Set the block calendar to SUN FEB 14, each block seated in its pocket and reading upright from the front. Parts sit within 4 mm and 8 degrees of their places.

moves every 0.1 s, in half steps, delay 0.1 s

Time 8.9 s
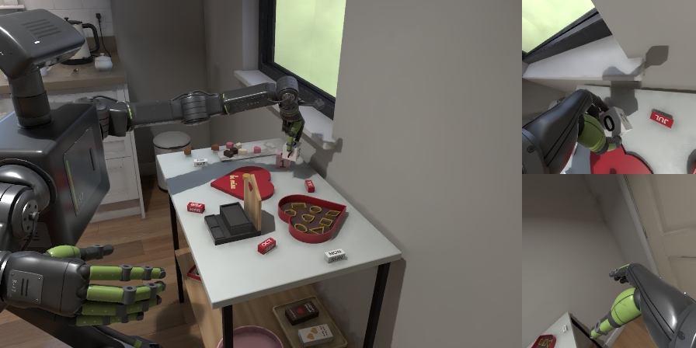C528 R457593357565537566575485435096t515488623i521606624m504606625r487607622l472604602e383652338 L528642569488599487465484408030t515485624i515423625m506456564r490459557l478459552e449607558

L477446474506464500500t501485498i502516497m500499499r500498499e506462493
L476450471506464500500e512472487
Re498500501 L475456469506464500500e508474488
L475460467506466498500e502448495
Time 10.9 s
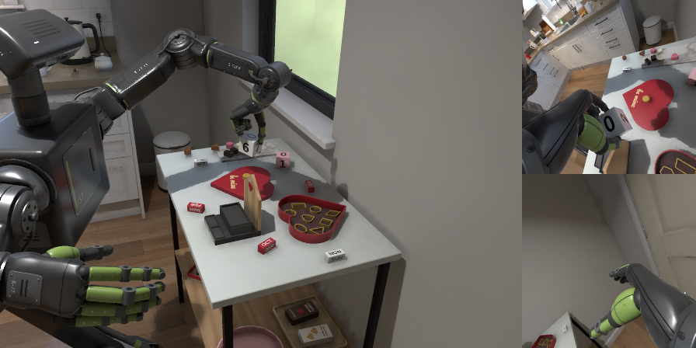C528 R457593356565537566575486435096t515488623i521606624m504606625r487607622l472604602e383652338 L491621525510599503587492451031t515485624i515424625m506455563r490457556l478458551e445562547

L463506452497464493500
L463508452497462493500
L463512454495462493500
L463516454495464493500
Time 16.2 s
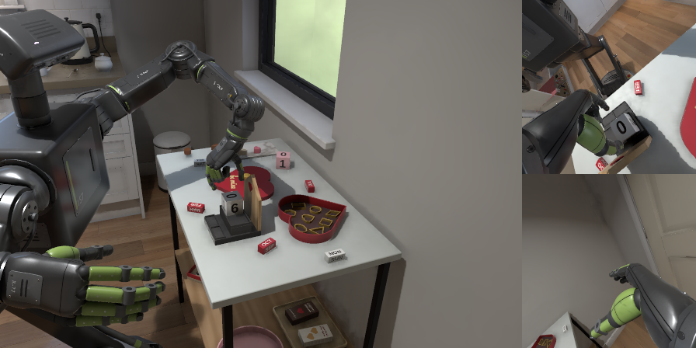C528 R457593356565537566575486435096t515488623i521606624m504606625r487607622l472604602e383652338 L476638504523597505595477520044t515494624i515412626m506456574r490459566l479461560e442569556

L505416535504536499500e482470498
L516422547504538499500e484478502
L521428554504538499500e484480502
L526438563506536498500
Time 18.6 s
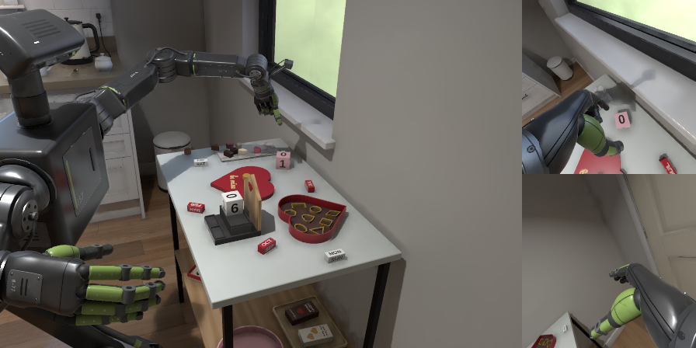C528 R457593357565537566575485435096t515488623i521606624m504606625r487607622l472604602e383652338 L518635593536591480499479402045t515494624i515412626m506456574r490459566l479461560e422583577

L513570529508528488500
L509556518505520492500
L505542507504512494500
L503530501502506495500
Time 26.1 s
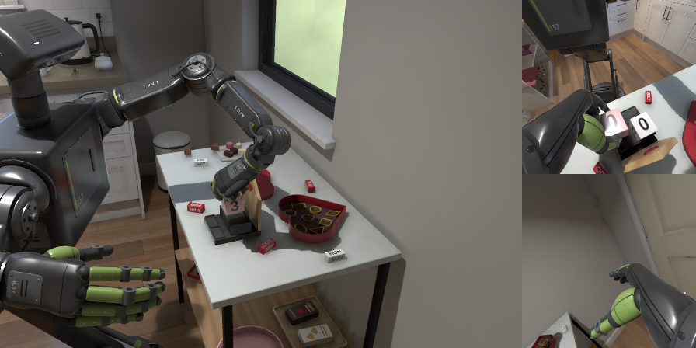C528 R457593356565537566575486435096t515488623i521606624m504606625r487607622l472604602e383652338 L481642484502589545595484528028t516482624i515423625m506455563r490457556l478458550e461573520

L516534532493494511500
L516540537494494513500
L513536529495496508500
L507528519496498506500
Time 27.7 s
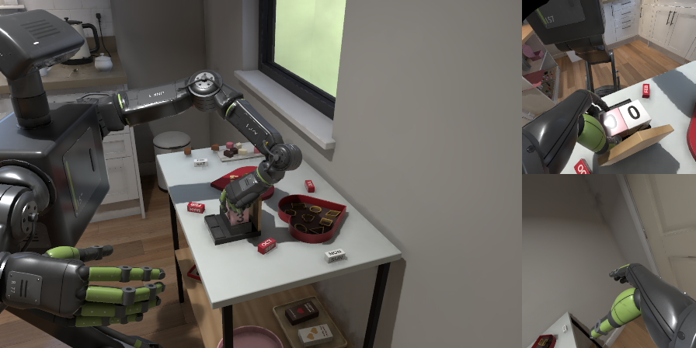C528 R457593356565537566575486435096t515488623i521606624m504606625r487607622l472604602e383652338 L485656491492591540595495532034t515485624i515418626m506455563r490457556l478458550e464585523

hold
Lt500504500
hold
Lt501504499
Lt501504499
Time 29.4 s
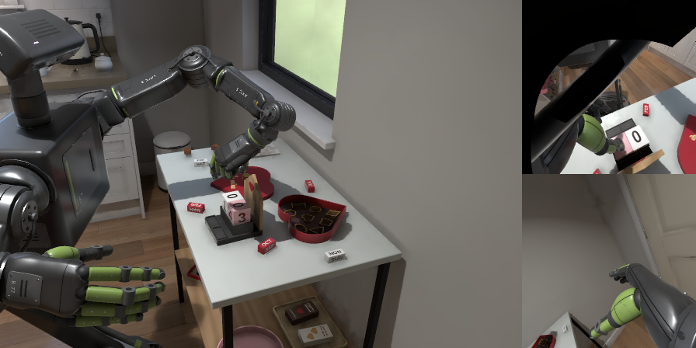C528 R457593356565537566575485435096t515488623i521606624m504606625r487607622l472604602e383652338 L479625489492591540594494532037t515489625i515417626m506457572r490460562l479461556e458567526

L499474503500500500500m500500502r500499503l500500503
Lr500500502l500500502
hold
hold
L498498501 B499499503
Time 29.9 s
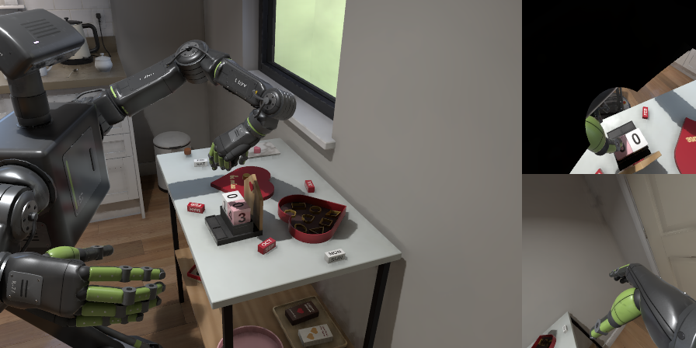C528 R457593356565537566575486435096t515488623i521606624m504606625r487607622l472604602e383652338 L479622489492591540594494532037t515489625i515417626m506457574r490460566l479461559e457566526

B497497511
B493493523
B490489535
B487485546
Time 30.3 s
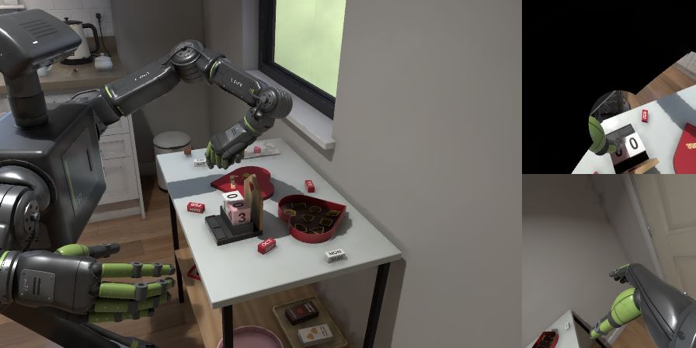C528 R460593358562537570578486439096t515488623i521606624m504606625r487607622l472604602e386652337 L476622492489591540593495537037t515489625i515417626m506457574r490460566l479461559e453566527

B484482556
B482479564
B481477569
B480476573
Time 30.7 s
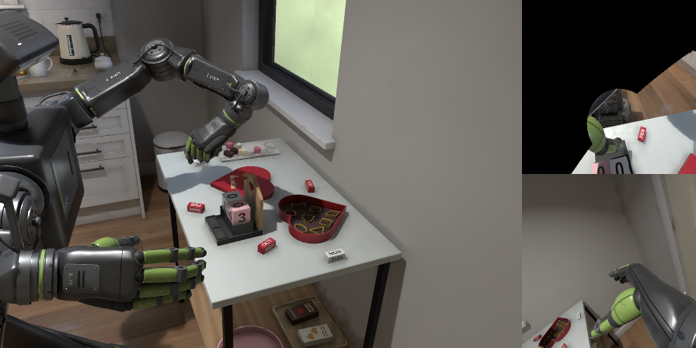C528 R468593366548537579587485454096t515488623i521606624m504606625r487607622l472604602e399652332 L460622500483591537585494553037t515489625i515417626m506457574r490460566l479461559e433566531

B480476575
B480476575
B481476572
B482478568
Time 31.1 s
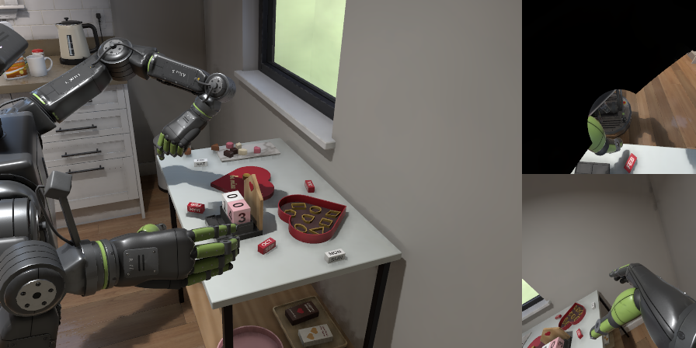C528 R479593379526537589596485478096t515488623i521606624m504606625r487607622l472604602e422652328 L436622506474591532568494573037t515489625i515417626m506457574r490460566l479461559e399566529

B483480562
B485483553
B488486543
B491490533
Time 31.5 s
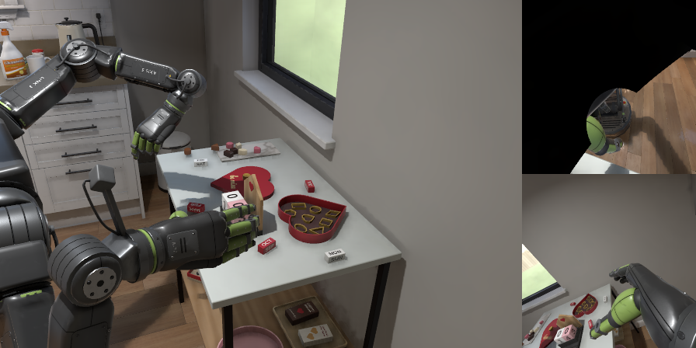C528 R483593388511537592599485494096t515488623i521606624m504606625r487607622l472604602e436652329 L420622507469591527555494583037t515489625i515417626m506457574r490460566l479461559e380566523

B494494521
B497497509
hold
hold
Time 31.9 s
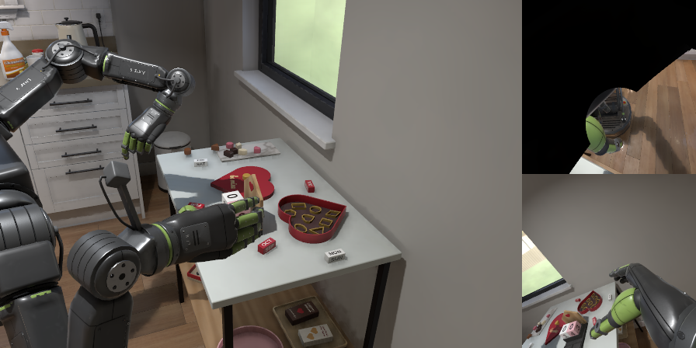C528 R484593391507537593599485498096t515488623i521606624m504606625r487607622l472604602e439652330 L416622507468591526552494585037t515489625i515417626m506457574r490460566l479461559e375566521

hold
hold
hold
Rm500499500
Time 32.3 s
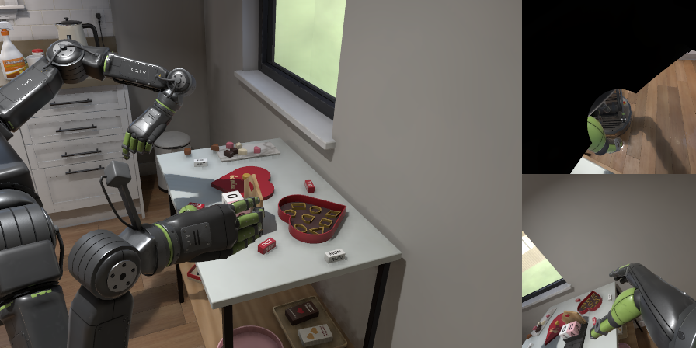C528 R484593391507537593599486498096t515488623i521606624m504606625r487607622l472604602e439652330 L417622507468591526552494585037t515489625i515417626m506457574r490460566l479461559e376566521

Ri498500500m500488501r500494501l500499500
Ri496500500m500457488r500467498l502482507
Ri495500500m502442464r502439474l505451500
Rm502457455r502445453l507438474
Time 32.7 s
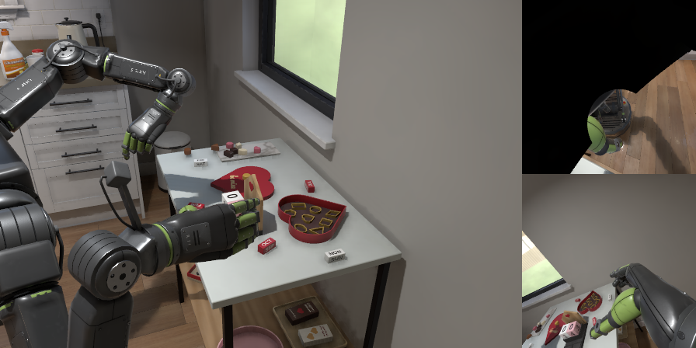C528 R484593391507537593599486498081t515488623i517606624m504562612r486569617l473582609e439652330 L417622507468591526552494585037t515489625i515417626m506457574r490460566l479461559e376566521

Ri498500500m502481466r504470452l505457454
Rr502495472l503486462
Rm500498493r500500489l501500481
Rm500500495r500500495l501501493
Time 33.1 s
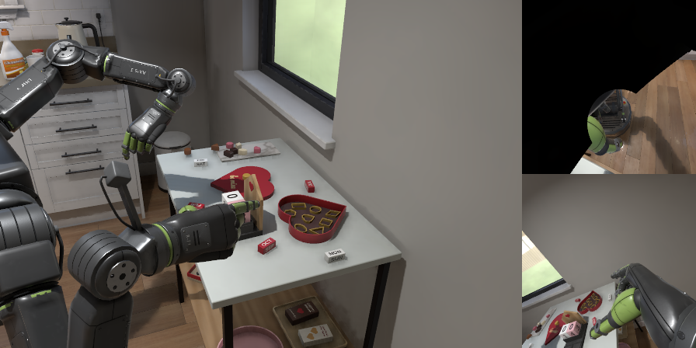C528 R484593391507537593599486498072t515488623i515605624m506544578r490540570l478539565e439652330 L417622507468591526552494585037t515489625i515417626m506457574r490460566l479461559e376566521

R505502507t500510501i500490501m500500497 L488492502
R522512518497498499500t500512501i500489501 L469480503
R544524531494496500500t500514501i500487501 L450466504
R564532540489494500500t500504501i500496501 L438456504
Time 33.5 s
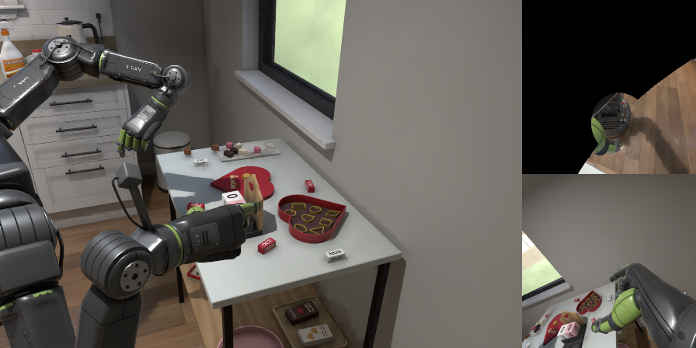C528 R488596393506538592599485499056t515498624i516595625m506543574r490540566l479539560e439652330 L412619507468591526552494585037t515489625i515417626m506457574r490460566l479461559e373565522

R573540547487494501500t500514501i500485501m500500498r500501498l500500498 L431450505
R570548555485494501500t500504500i500497500m501500500r500501500l500499500 L429450505
R563554564485492499500t500515499i500486499m500500498r500500498l500500499 L436454505
R558556568485492499500t500497499i500504499m500500501r500500501l500500501 L448462505
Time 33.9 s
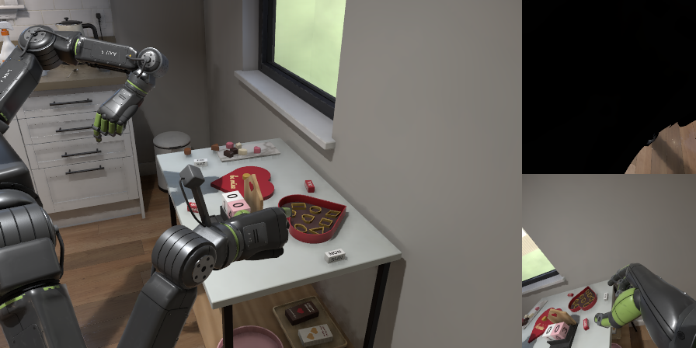C528 R504606404500548588599487507041t515508625i515585626m506543574r490541565l479539559e443648329 L398609509468591526552494585037t515489625i515417626m506457574r490460566l479461559e358559526

R558556568484492502500 L465474503
R563554566484492502500 L484488502
R567552564485492499500
R568552562485492499500e554458524
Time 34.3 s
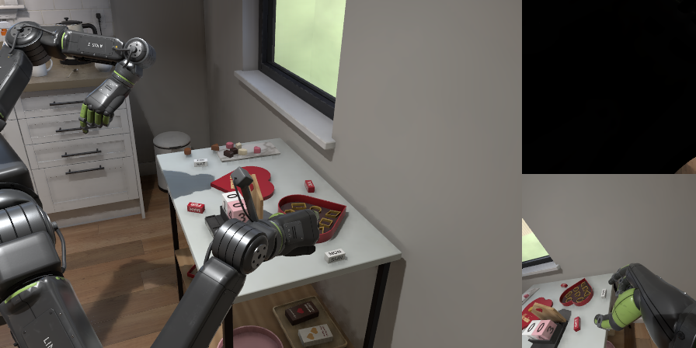C528 R519622420493560580598489517045t515506624i515588625m506543574r490541566l479539560e455637330 L392604509468591526552494585037t515489625i515417626m506457574r490460566l479461559e351556527

R569550559485492501500e557472543
R571550559485492501500e556490562 Le499494496
R569550559485494499500e550506582
R568550562485492499500e546510594
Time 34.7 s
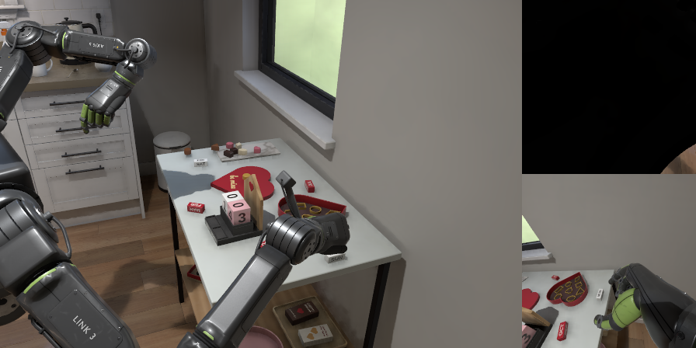C528 R535634433486569571597493525045t515506624i515588625m506543574r490541566l479539560e467634343 L392604509468591526552494585037t515489625i515417626m506457574r490460566l479461559e351556527

R566552563485492501500e543508601 L496500500
R566552563485492501500
R562552562487492499500
R552552557487492499500
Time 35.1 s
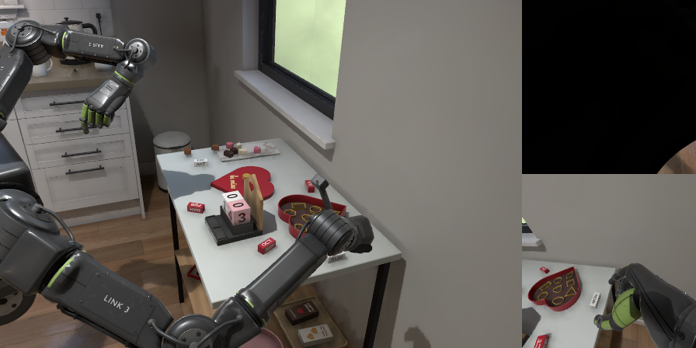C528 R548646444481575563595498532045t515506624i515588625m506543574r490541566l479539560e474634360 L392604509468591526552494585037t515489625i515417626m506457574r490460566l479461559e350556527

R535546547489494500500
R516536532493498498500
R503526520
R498516511499500498500
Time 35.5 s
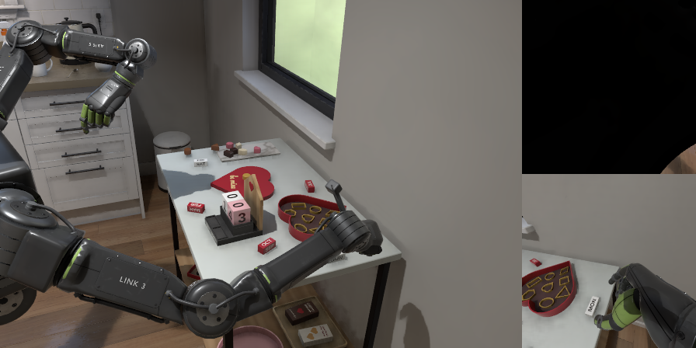C528 R554657453478579557593500536045t515506624i515588625m506543574r490541566l479539560e478632377 L392604509468591526552494585037t515489625i515417626m506457574r490460566l479461559e350556527

R496510506
hold
hold
hold
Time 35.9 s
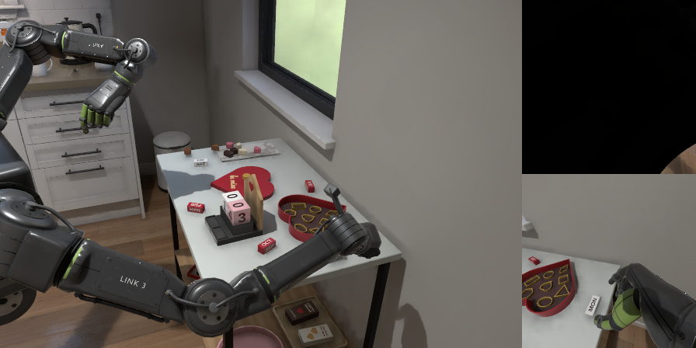C528 R554659454478579557593500536045t515506624i515588625m506543574r490541566l479539560e478632378 L392604509468591526552494585037t515489625i515417626m506457574r490460566l479461559e350556527

hold
hold
R496494500
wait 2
R490520512
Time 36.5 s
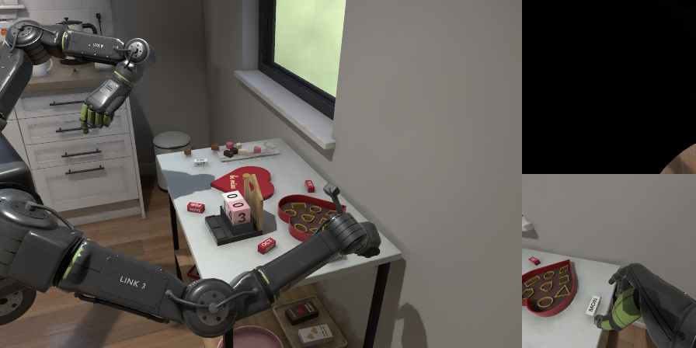C528 R554658454478579557593500536045t515506624i515588625m506543574r490541566l479539560e478632378 L392604509468591526552494585037t515489625i515417626m506457574r490460566l479461559e350556527

R482544526498500501500
R480558533
R483556534t500501500i500498500
R486546526t500506500i500493500m500500499r500500499l500500499
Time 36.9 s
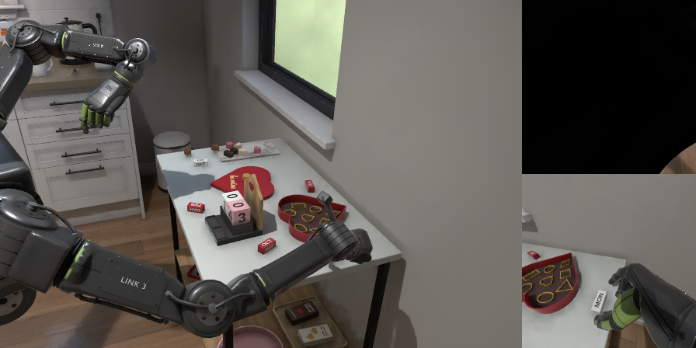C528 R551669459478580556593501536045t515506624i515588625m506543574r490541566l479539560e477636380 L392604509468591526552494585037t515489625i515417626m506457574r490460566l479461559e350556527

R490532519t500505500i500494500m500501500r500499500l501500500
R495516508t500512500i500489500m500500501
R495506504i500495500m500500501r500500501
Rt500503500i500495500
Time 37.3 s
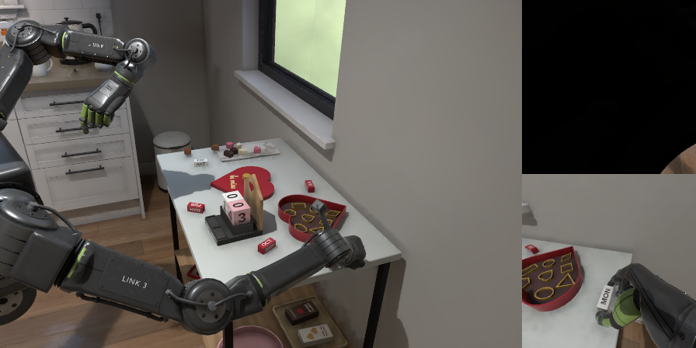C528 R550675463478580556593501536030t515515624i515578625m506544575r490540566l479539560e475638384 L392604509468591526552494585037t515489625i515417626m506457574r490460566l479461559e350556527

Ri500497500m500500499
Rt501507499i501488499m500500497r500500498l500500498
Rt501517497i502482497r500500497
Rt501520497i502482496m500500497r500500497l500500497
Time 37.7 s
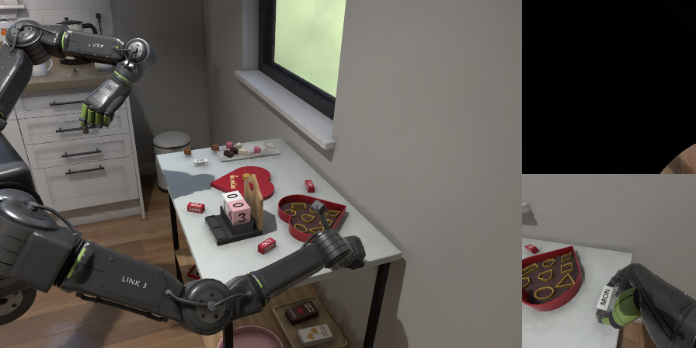C528 R550675463478580556593501536030t516515624i516575625m506544573r490540565l479539559e475638384 L392604509468591526552494585037t515489625i515417626m506457574r490460566l479461559e350556527

R498492501t501522496i502480495m500500497r500500497
R498476501m500500497r500500497l501500497
R496456500497502499500m500500497r500500497e503494497
R487432501496510500500m500500497r500500497l501501498
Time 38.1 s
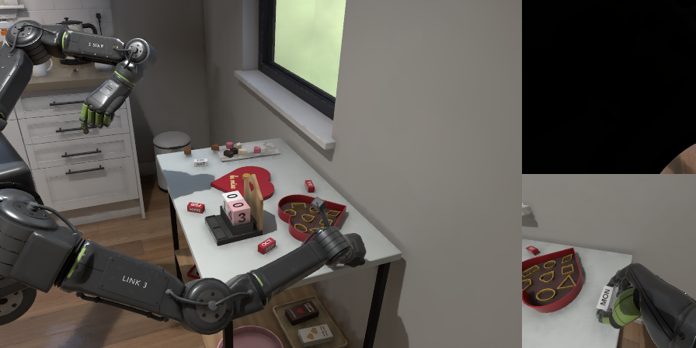C528 R550672463478580556593501536029t515516624i516575625m506544569r490540561l479539555e475638383 L392604509468591526552494585037t515489625i515417626m506457574r490460566l479461559e350556527

R478414504492520501500m500500497r500500497l500500498
R465408509489528500500
R453410516489532500500m500500497r500501498l500500498e506486500
R445414519490534502500e506488517
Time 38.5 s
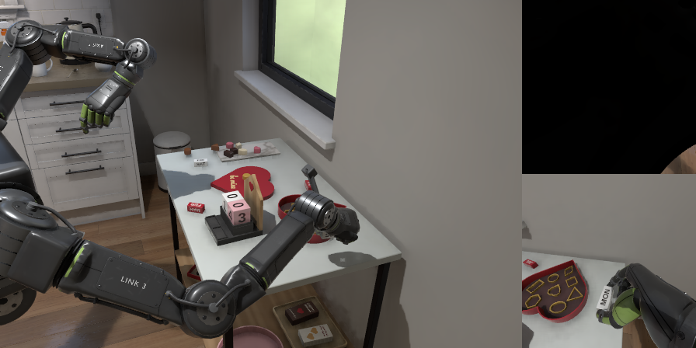C528 R545654465488584554598502519029t515516624i516575625m506544566r491540558l479539553e477635379 L392604509468591526552494585037t515489625i515417626m506457574r490460566l479461559e350556527

R438418521490534502500e507484529
R426430526492534501500m500501498r499501499l500501499e505484537
R417440529494534500500e510470537
R409458530494534500500e513458536
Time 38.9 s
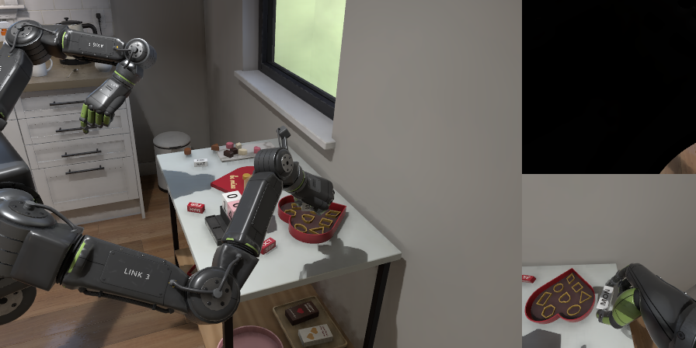C528 R531638470502586550600502492029t515516624i516575625m506544563r490541557l479540552e478632384 L392604509468591526552494585037t515489625i515417626m506457574r490460566l479461559e350555527

R405470532494536500500r500501499l500501499e514450542
R401480533494536500500e510448554
R403488532496534500500e503452563
R414494528497530499500e496458563
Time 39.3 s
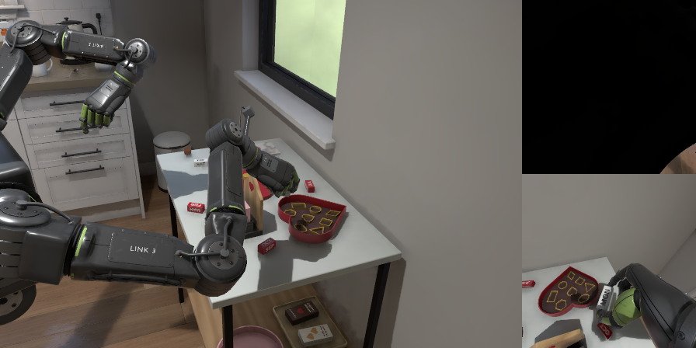C528 R512632477517588545594500465029t515516624i516575625m506545562r490542556l478542551e481623392 L392605509468591526552494585037t515489625i515417626m506457574r490460566l479461559e350556527

R426498526497526499500e493460560
R428500525498522501500e496432553
R421504528498526501500e495390553
R416508525499532498500e477374571 Le502498499
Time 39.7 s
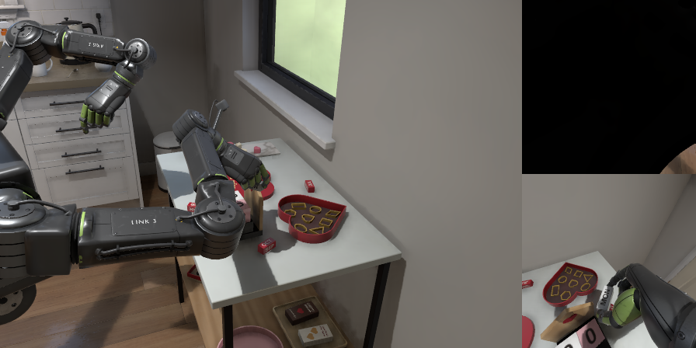C528 R495632483527587541585498447029t515516624i516575625m506545562r490542556l478542551e480611404 L392605509468591526552494585037t515489625i515417626m506457574r490460566l479461559e350556527

R412514527501534497500e456390583
R408520528501536497500e440424591
R410530528503536497500e430454593
R416544527504536494500e424478588
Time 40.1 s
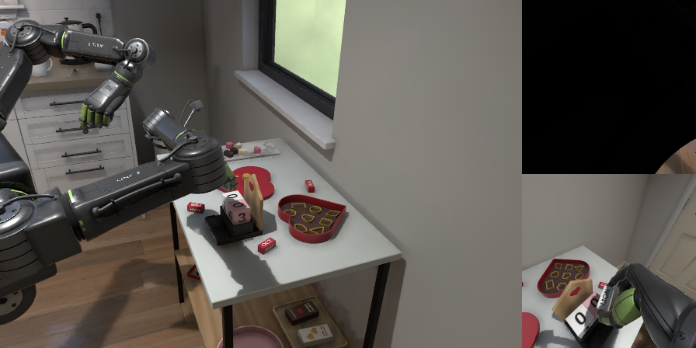C528 R476635490540586533568496427029t515516624i516575625m506545562r490542556l478542551e472589422 L392604509468591526552494585037t515489625i515417626m506457574r490460566l479461559e350555526

R427560523506534493500e428512581
R438570521508534493500e433538570
R460572519509530495500
R485564516507524495500
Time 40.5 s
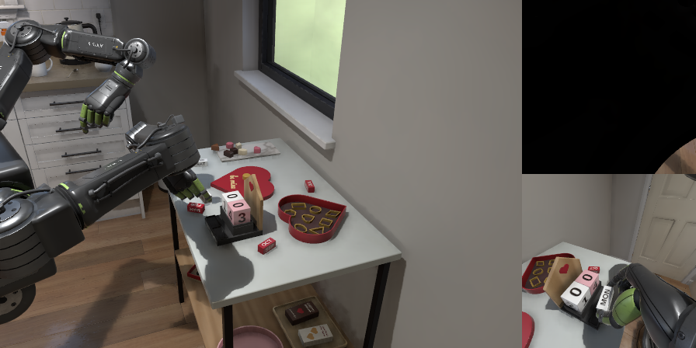C528 R462650495553581525547497412029t515516624i516575625m506545562r490542556l478542551e456590440 L392605510468591526552494585037t515489625i515417626m506457574r490460566l479461559e350555526

R504548509506516498500
R510532505504508499500e494536507
R509518501e500530500 Le501504502
R504510500e501520497
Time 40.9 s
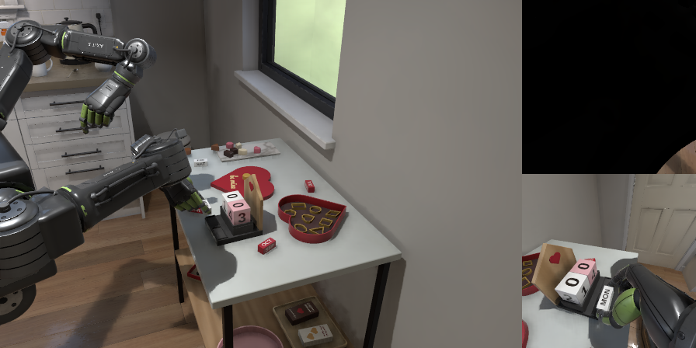C528 R462660498557579522537499407029t515516624i516575625m506545562r490542556l478542551e450600445 L392605509468591526552494585037t515489625i515417626m506457574r490460566l479461559e351555526

R504504499
hold
hold
hold
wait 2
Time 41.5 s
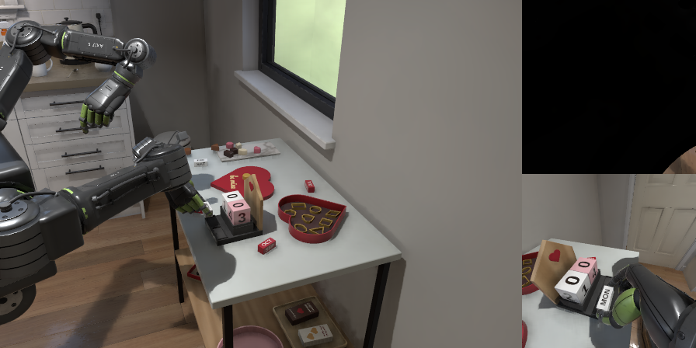C528 R463661498557579522537499407029t515516624i516575625m506545562r490542556l478542551e450602445 L392605509468591526552494585037t515489625i515417626m506457574r490460566l479461559e350556527

R502498495
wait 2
R499498498
Rt503522496r500501500
R504502499502500499500
